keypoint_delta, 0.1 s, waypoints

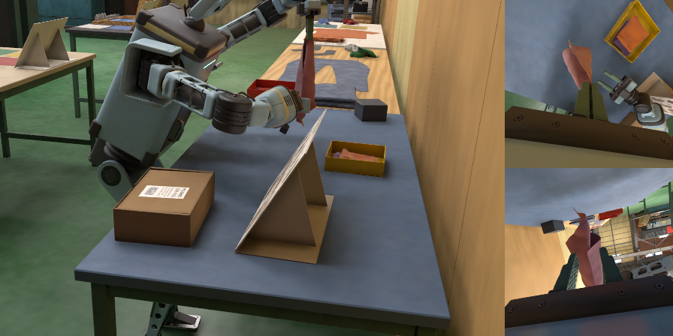R 168 489 1993, 17 26 95, -98 1 18, 35. L 212 267 2117, 3 99 -17, 16 -17 -97, 2. Base. Camera 662, 1 34 94, 100 -3 0

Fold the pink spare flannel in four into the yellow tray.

R502491508500502500500502500 L507492502491499495497501505 B500500500
